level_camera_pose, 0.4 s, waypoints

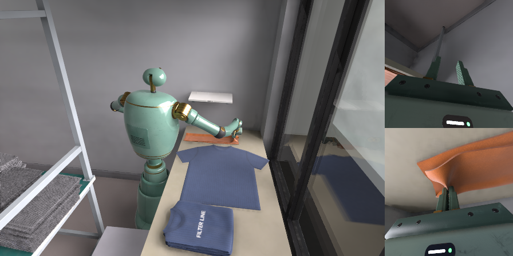R 383 1033 1788, 5 88 47, -99 0 12, 4. L -320 1042 1901, 35 91 24, -56 0 83, 39. Base. Camera 1877, 0 47 88, 100 -1 0
R596758697505588547401500512004 L420761725535591524444500583039 B500500500

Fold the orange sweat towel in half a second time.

R597762697506588547401500512001
